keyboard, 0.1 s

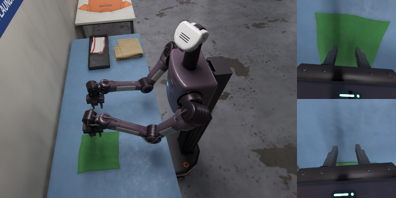R -357 982 674, -8 100 -1, 99 8 13, 43. L -331 982 460, -9 100 -1, 99 9 13, 43. Base. Camera 1105, 0 80 60, 100 0 0

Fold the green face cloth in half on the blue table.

B -2 21 0.1
